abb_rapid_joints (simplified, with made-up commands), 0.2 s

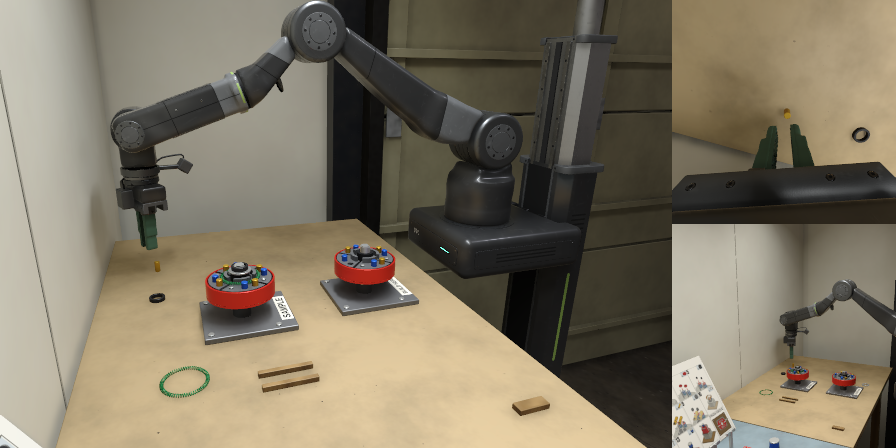R joints 1 69 41 0 70 -26, 767 -74 65, 0 0 -100, -42 91 0, 15. Torso joints 477. Base. Camera 691 882 395, -30 -90 -31, -95 31 1
MoveAbsJ [0.8,69.0,40.5,0.1,70.4,-25.6], v10, fine, tool0;
g_MoveTo 15.3;
Set_torso [476.6];
Set_base [0.0,0.0,0.0];

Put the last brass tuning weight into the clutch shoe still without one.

MoveAbsJ [0.7,69.3,41.5,0.1,69.1,-25.5], v60, fine, tool0;
g_MoveTo 26.3;
Set_base [0.1,-0.1,0.0];
